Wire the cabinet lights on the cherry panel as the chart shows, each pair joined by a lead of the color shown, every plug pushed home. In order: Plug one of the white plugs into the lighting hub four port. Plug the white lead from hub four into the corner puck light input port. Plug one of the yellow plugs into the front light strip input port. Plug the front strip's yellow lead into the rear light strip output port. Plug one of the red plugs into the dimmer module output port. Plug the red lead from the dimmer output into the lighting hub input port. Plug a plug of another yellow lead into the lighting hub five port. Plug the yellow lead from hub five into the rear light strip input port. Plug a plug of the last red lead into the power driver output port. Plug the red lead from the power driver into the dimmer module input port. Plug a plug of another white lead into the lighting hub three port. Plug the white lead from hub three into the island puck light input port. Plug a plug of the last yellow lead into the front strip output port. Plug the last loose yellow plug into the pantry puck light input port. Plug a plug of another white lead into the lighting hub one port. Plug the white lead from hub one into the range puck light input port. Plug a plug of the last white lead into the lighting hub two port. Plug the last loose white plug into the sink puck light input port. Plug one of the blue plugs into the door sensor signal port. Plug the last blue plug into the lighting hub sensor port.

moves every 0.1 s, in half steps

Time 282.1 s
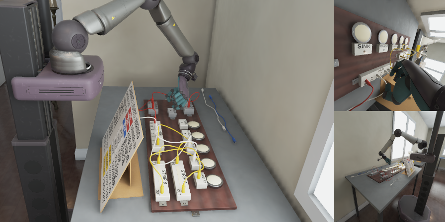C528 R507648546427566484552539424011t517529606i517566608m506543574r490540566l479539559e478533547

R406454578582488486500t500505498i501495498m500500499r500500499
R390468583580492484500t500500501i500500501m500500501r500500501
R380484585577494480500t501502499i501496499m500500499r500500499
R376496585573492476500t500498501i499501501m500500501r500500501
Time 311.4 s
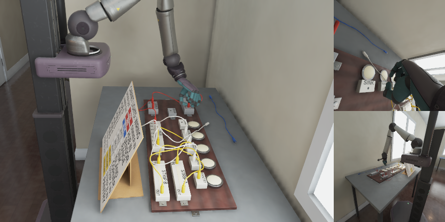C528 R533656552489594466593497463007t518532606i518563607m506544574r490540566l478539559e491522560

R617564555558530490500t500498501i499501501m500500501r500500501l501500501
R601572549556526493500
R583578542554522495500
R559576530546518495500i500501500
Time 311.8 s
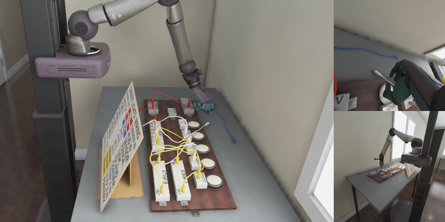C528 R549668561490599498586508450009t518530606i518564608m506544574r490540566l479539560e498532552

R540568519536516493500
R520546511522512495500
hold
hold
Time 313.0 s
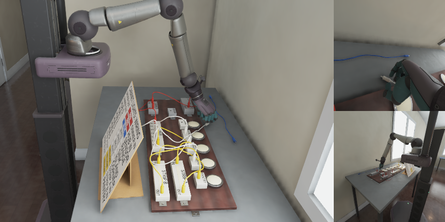C528 R555678563501598521584510447009t518530606i518564608m506544574r490540566l479539560e502543544

R504520486529502477500
R504520490525502479500
R502522494516500486500
R502522498t500505500i501495500
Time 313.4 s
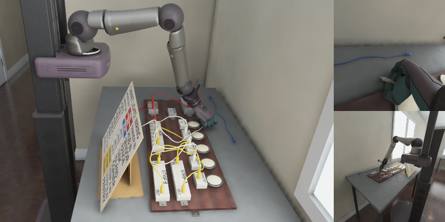C528 R556681561511594533585508448009t518530606i518564608m506544574r490540566l479539560e502551528

R500520500
R498514500i500495500
R498508498i500495500
R498508498i500495500
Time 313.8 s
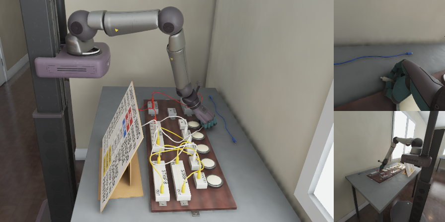C528 R556683562511593534585508448001t519535606i518558608m506544574r490540566l479539560e503554526

Rt499497501i501495500
Rt499499500i500499499r500500499
Rt499502499i500498498m500500498r500500498l500500498
R496502500t500506498i501496497m500500497r500500497l500500497
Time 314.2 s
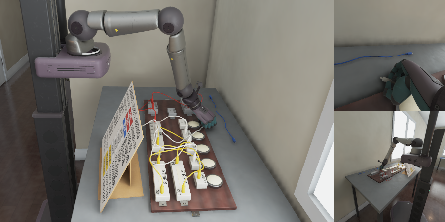C528 R556683562511593534585509448001t519534605i519556608m506544573r490540565l479539559e503554526

R498482500490498498500i501495497m500500497r500500497l501500497
R502456500476494495500t499507498i501493497m500500497r500500497l501501497
R506420504460490493500t500506497i501494497m500500497r500500497e494418590
R506394506444488491500t500504498i501496498m500500497r500500497l500500498e485402618
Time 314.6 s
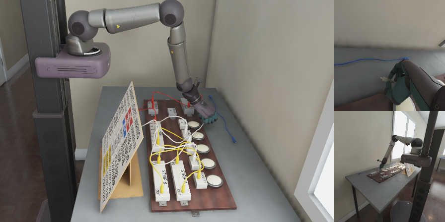C528 R557676561513597521587499450001t518534606i519556608m506544569r490540561l479540555e503548533

R500372512432488492500t500505498m500500497r500500497l500500498e468390637
R486360518424486496500t500506497i501495497m500500497l500500498e454392645
R453366519420488502500i501494497m500500497r500501497l500501498e444400637
R420384518418490510500t500507497m500500497l500501498e443420621
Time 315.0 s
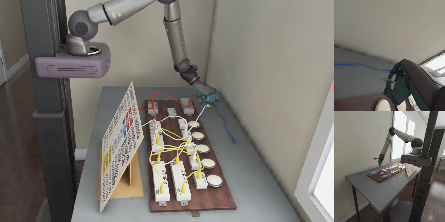C528 R554655563515597482590479462000t518535606i519556608m506544565r490540558l479540553e497531554

R388422505419494520500i501493496
R370464489419496530500t501507496m500501498r500501499l500501499
R371510465421496536500l500501499
R385546447421496540500r499501499
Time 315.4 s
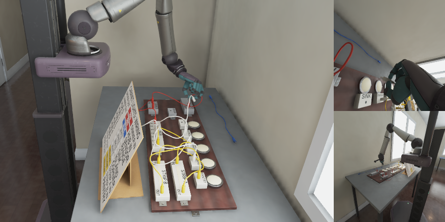C528 R535650559503582443594479474001t518535606i519556608m506545563r490542557l478541551e491526570

R415574442425494538500
R445586451433494532500
R471584465445496527500t500506497i501494497r500501499
R485572478457496521500t500504498i501496498
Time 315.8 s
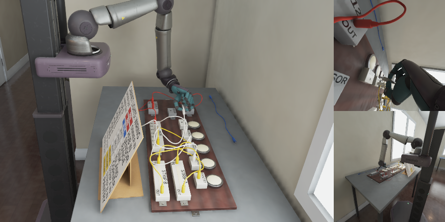C528 R526662551492556417598488483001t518535606i518556608m506545563r490542556l478542551e494544580

R492546488472498513500i500497499m500500501r500501501l500500501
Rt500503498m500500502r500500502
Rl501499502
R498502498i501497498m500500502
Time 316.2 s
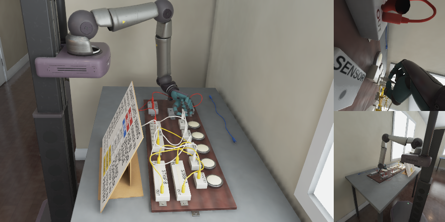C528 R525666550491547412598491485001t518535606i518556609m506545565r490542558l478541553e494554583

hold
hold
R498506498502500506500
R498512498504500510500
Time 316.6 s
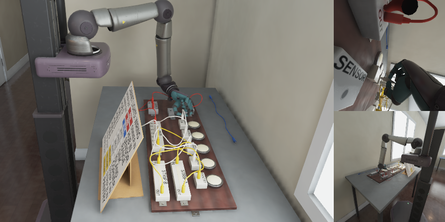C528 R525666550490548413599493485001t518535606i519556608m506545566r490542558l479541553e494554583

R498516498
R498514498
R498510498
hold
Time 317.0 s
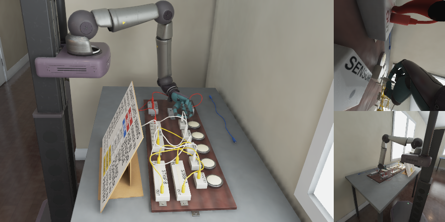C528 R525669550488548413599496484001t518535606i519557608m506545566r490542558l479541553e495555582

hold
Rt501504499i500496498
Ri500495497m500500499l500500499
Rt502505498m500500498r500500499l500501499
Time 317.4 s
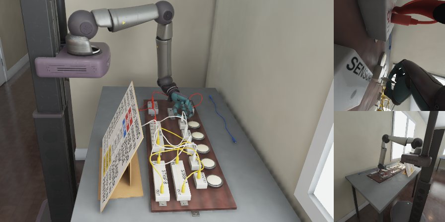C528 R525669550488548413599496484001t518535606i518556608m506545565r490542558l478541553e495556582

Rt502507497i501493497
R498500500t503513493i503488493m500499500
R500502504t503520487i504481487m500500501
Rt504523485i505479484m500501500
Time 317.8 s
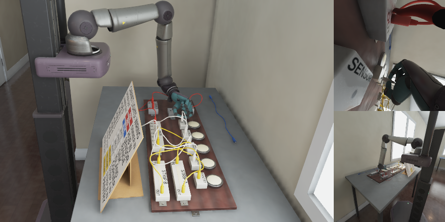C528 R525669550488548413599496484000t518535606i518556608m506544565r490542557l478542552e495556582

R498504502t504524484m500501499r500501499
R498506500i505478484l500500499
R498506500500500500500m500500499
R498506500i505478483
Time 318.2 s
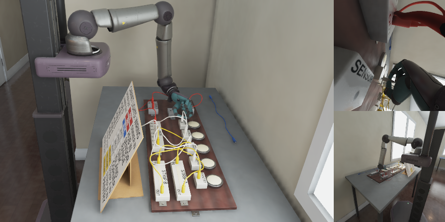C528 R525669550488548413599496485000t518536606i518557609m506545563r490543556l478542551e495556582

hold
hold
R496510500
R494514500
R494516502
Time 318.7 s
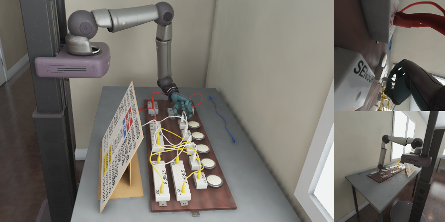C528 R525670550488548413599496484000t517536606i518557609m506545563r490543556l478542551e495557582

R494518502
R496518502t505522486i506477482r500500499
R496514502
hold
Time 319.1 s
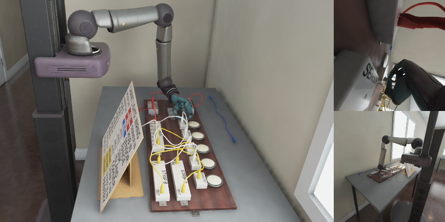C528 R525671551488548413599495484000t517536606i518557609m506545563r490543556l478542551e495558583

hold
R498506500t503517490i504482487
R500500498t501506497i501493496
R500500498500500500500t500499500i500501500
R500496502t500497500i499503500
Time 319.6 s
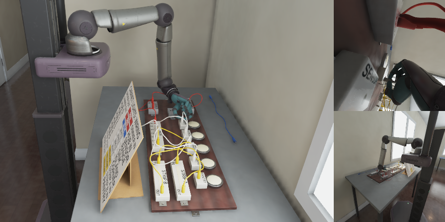C528 R525671551488548413599496484001t516535606i518557609m506545563r490543556l478542551e495558583

R502488518t500495501i499506500
R503476538t501490501i499511499m500499505r500498504l500499504
R508462564t501494500i499508498m500500506r500499504l500499503
R510452582502500498500i500504499m500500506r500498507l501498506
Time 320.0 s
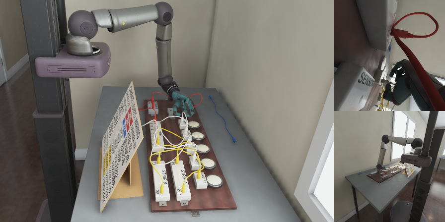C528 R526668556489548413599495484014t517527607i517567608m506544567r490541559l478541554e494556584

R506452578510494490500m500500506l501499503
R500454566521488481500m500499505r500500504l500500503
R496450560535484471500r500500502l500500502
R496438566547480463500r500500502
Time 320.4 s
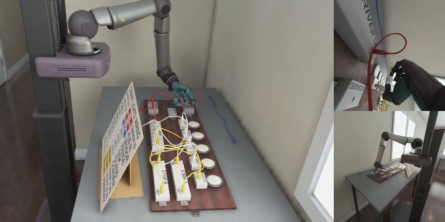C528 R527661568497556417599488489014t517527606i518567608m506544573r490541564l478540558e491548588

R502420584557478461500m500500501
R507408600565478464500t500502500r500500502l501500501
R513416616571476468500t500504499i500496498m500500499r500499500
R519438629573474472500t500503501i500497500m500500501r500500501
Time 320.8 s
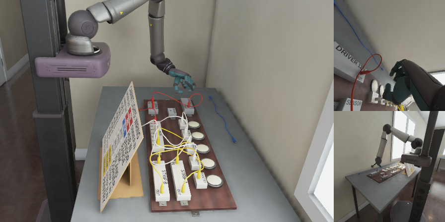C528 R529649585520579442595470494012t517529606i518566608m506544574r490540566l479539559e485531586

R526466637575470480500t501504499i501495498m500500499r500500499
R536490643574466486500t500500501i500500501m500500501r500500501
R546510641574464496500t500503499i500496499m500500499r500500499
R556528638572462504500t500498501i500501501m500500501r500500501
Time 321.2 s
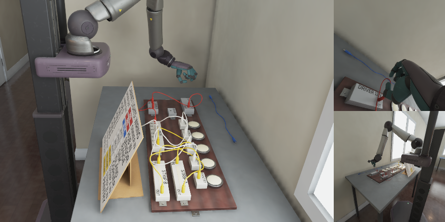C528 R535646609535592483593464497007t518531606i518563607m506544574r490540566l479539559e484526584

R571544628572462514500
R583556618569462522500i500502501
R595570601567466532500t500499500
R602582583563468538500e583634392
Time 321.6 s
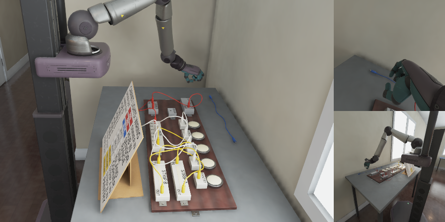C528 R547655632524593526596474504009t518530607i518564608m506544574r490540566l479540559e493537576

R601586559553474539500e575658386
R595586536543480537500e555664399
R590582512529492531500
R580576494515500524500
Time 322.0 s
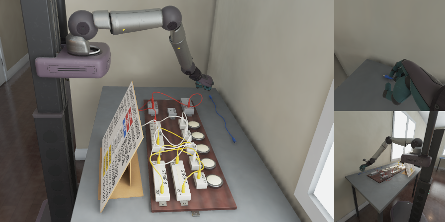C528 R562668642500586551599493511009t518530606i518564608m506544574r490540566l479540559e503560562

R554556489506504516500
hold
hold
hold
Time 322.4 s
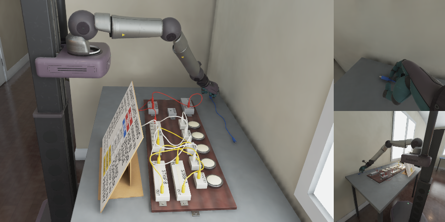C528 R569675641495585553600500510009t518530606i518564608m506544574r490540566l479540559e503569563

R500500496
hold
R508510506
R523532523
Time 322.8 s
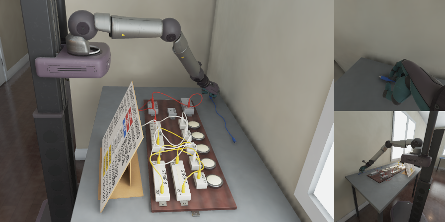C528 R569676641495585553600500509009t518530606i518564608m506544574r490540566l479540559e503570563

R527544531
R519544523
R510532510t500505500i500495500
R502522500
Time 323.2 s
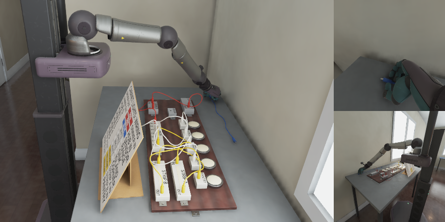C528 R573683646495585553600500510008t518531606i518563608m506544574r490540566l479540559e500580569

R500514498i501495500
Ri501495500
Rt500501500i501495500
R496502498t500499499i500498499r500500499
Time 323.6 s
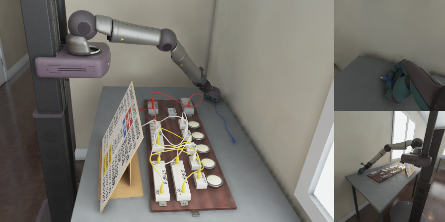C528 R573684645495585553600500509002t518534607i519557609m506544574r490540566l479540559e499582570

Rt500502498i500496497m500500498r500500497l500500499
Rt500505497i501495496m500500497l500500497
R496496498i501495497m500500497r500500497
R496478494500502496500m500500497r500500497
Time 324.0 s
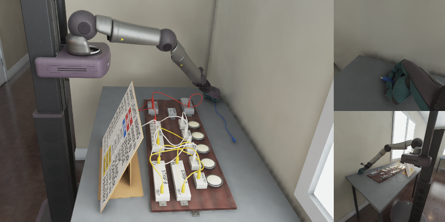C528 R573685645495585553600500509000t518535605i519556607m506544572r490540564l479540557e499582570

R494454486498504492500i501494498m500500497r500500497l501501498
R493420470496508486500t500502499i500496499m500500497r500500497l501501498
R489398454495510480500t500501500i500497499m500500497r500500497l500500498
R482384438491514474500t500502499m500500497r500501498l500500498
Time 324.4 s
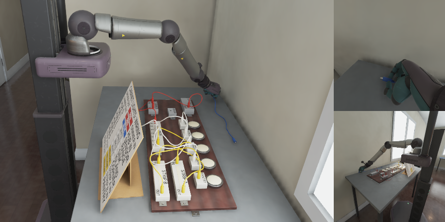C528 R573675642503586551600493506001t518534606i519556608m507544568r491540560l479540554e502570566

R476382423485518468500t500503499i501496498m500500497r499501498
R466382413479524467500t500504498i501495497m500500497l500501498
R460386407475528467500r499501498
R455390403471530473500t501505498i501494497m500501498r500501498e457368523
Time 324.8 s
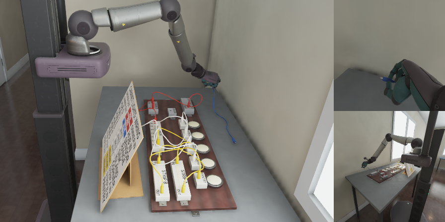C528 R569656629524588542597476496001t518534606i519556607m507544565r490541558l478541552e500546565

R449394401467530479500t501506497l500501499
R443400398462530485500i501494497r500501499
R437404400460530491500t501507497i502493497
R430408404458532495500m500500499r500501499
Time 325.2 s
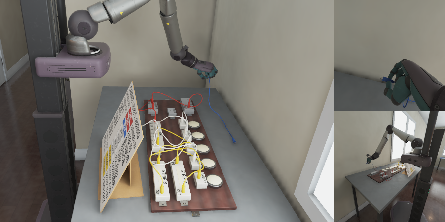C528 R561640613538590520592464486001t518535606i519556608m507545563r490542556l478542551e491526569

R422412406456532499500
R414416410456530505500
R408422412456528509500
R402428415456526511500
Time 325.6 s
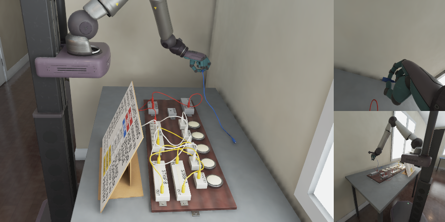C528 R548626597539592492590460480001t518534606i520556608m507545562r490543556l478542551e479511572

R396436419456524513500
R386446425456522517500
R380460431455520519500
R372484439455520523500
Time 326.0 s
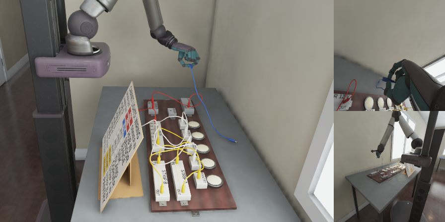C528 R531617584529589466590462478001t518534606i520556608m507545562r490543556l478542551e468501572

R371512451457518525500
R387552469457518527500
R410592484457518529500
R446624499461520533500
